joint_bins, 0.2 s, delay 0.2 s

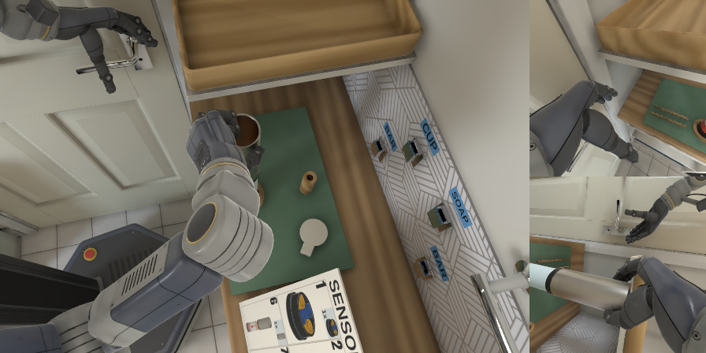R joints -5 25 0 103 54 -96 -111, 479 -8 282, 65 39 -65, -52 86 -1, 52, tips 15 14 124, 24 80 125, 7 81 125, -10 43 56, -22 42 51. L joints 11 -18 1 143 2 -82 37, 354 226 242, 27 -34 -90, -77 -63 1, 96, tips 15 12 123, 21 -106 124, 4 -106 125, -13 -107 122, -28 -104 102. Torso joints 740. Base. Camera 410 -261 786, 15 34 -93, 93 -36 2

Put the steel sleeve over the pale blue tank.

129 115 127 118 128 142 109 98 128 128 128 128 128 128 128 128 128 128 128 128 128 128 128 128 128 128 128 128 128 128 255 128 128 128 128 128 128 128 128 128 128 128 128 128 128 128 128 128 128 128
